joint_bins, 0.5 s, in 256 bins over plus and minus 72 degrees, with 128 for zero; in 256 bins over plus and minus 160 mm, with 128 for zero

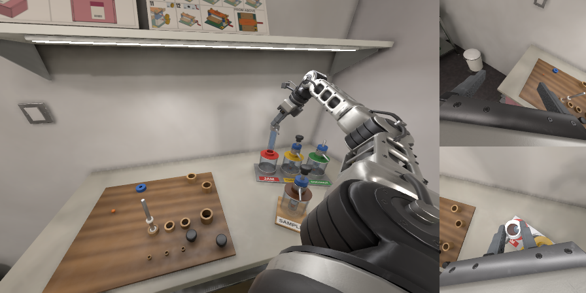R joints 103 95 -78 58 -88 84 -32, 344 -722 1144, 52 -5 -85, -10 -99 0, 30. L joints 130 81 -117 139 -122 56 59, 450 247 1169, 82 -17 -54, -20 -98 1, 110. Torso joints 469. Base. Head -48 29. Camera 101 -68 1369, 59 -65 -48, -74 -67 0

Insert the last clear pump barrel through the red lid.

125 129 124 128 132 124 126 0 128 128 128 128 128 128 128 255 128 128 128 128 128 128
